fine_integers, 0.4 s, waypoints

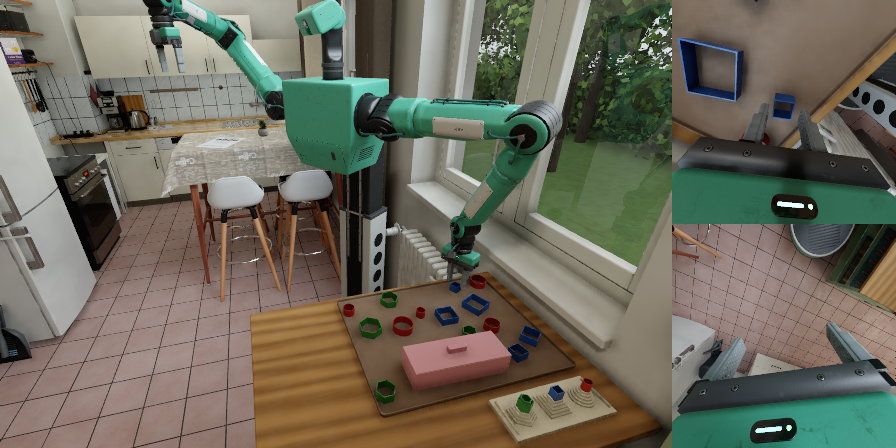R 397 -420 708, 0 0 -100, 0 100 0, 110. L 14 506 45, 0 0 -100, -13 -99 0, 40. Base. Camera 996 850 757, -66 -60 -45, -66 75 -2
39683,-42016,70845,5,-31388,-24,11000,1418,50582,4505,31315,-2004,-69,4026,0,0,0

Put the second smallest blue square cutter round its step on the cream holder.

39650,-41944,70880,6,-31400,-25,11000,1504,50728,2659,31307,-2013,-79,4026,1,5,3
